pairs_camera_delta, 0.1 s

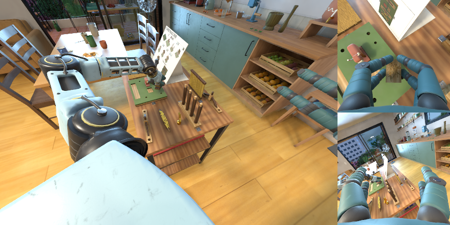R 291 -38 232, -9 -72 69, 92 20 33, 112, tips 19 -66 131, 19 66 131, -19 66 131, -19 -66 131. L -67 -200 758, 16 11 98, 96 21 -18, 6, tips 19 14 128, 19 -8 126, -19 -22 131, -19 21 130. Base. Head 49 50. Camera 540, 0 -64 -77

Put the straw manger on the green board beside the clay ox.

R: position x=+0 y=+0 z=+0 rotation rx=+0.1 ry=+0.0 rz=+0.0 | L: position x=-19 y=+0 z=+0 rotation rx=-0.1 ry=-7.4 rz=-8.8 grip=+1 thumb thumb_x=+0 thumb_y=+0 thumb_z=+0 index index_x=+0 index_y=+0 index_z=+1 middle middle_x=+0 middle_y=+14 middle_z=-5 ring ring_x=+0 ring_y=-13 ring_z=-4 | base forward=+0 left=+0 turn_left=+0.0
